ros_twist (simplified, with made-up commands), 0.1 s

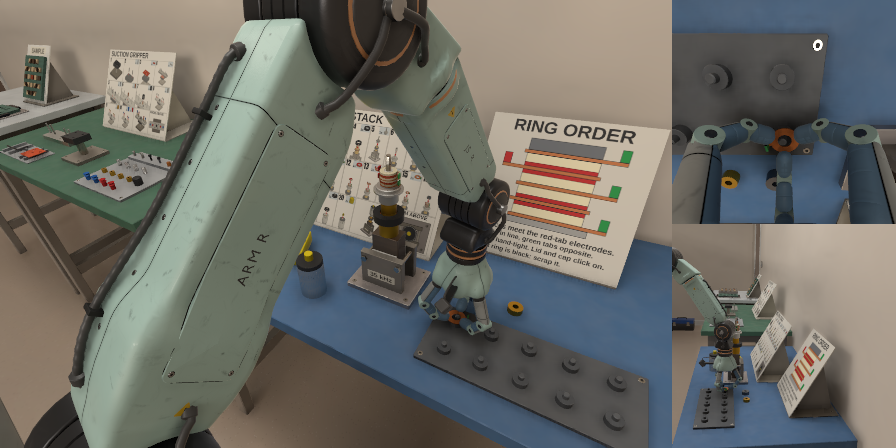R 436 -107 19, 0 0 -100, 50 87 0, 25, tips 0 -19 132, 18 10 132, -18 11 132. Base. Camera -42 -220 559, 66 50 -57, 55 -83 -8

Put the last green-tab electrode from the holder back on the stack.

twist: {linear: {x: 0.000, y: 0.000, z: 0.078}, angular: {x: 0.00, y: 0.00, z: 0.00}}
gripper: {position: 0.022}
thumb: {thumb_x: 0.000, thumb_y: 0.000, thumb_z: 0.000}
index: {index_x: 0.000, index_y: 0.000, index_z: 0.000}
middle: {middle_x: 0.000, middle_y: 0.000, middle_z: 0.000}
cmd_vel: {linear: {x: 0.000, y: 0.000}, angular: {z: 0.00}}
